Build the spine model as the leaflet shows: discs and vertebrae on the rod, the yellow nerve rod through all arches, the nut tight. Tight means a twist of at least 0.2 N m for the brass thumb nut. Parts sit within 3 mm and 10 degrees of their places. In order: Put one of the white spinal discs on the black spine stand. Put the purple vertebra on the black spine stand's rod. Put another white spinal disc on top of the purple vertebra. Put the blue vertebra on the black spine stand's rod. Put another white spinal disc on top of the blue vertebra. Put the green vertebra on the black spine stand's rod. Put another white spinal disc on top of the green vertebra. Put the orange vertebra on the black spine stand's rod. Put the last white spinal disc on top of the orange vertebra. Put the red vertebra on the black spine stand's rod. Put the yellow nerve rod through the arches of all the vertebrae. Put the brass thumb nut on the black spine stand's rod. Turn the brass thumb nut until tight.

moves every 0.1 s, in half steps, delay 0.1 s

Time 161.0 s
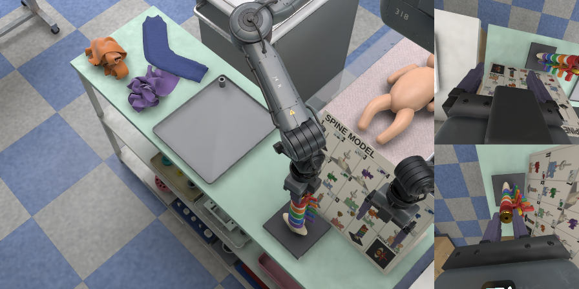C559 R534813397500600500580500560027e504717459 L578806368479596480432500573094e663782423

R498500500502618500500e502496496
R498500500500618500500e500502500
R498500500500610500500e500506502
R498500500500568500500
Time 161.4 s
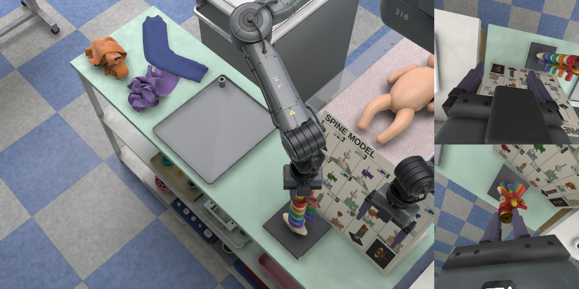C559 R534813397500600500599500487027e504717458 L579806368479596480432500573094e663782423

R498500500500526500500
hold
hold
R500500500500500500515
R498500500500500500508
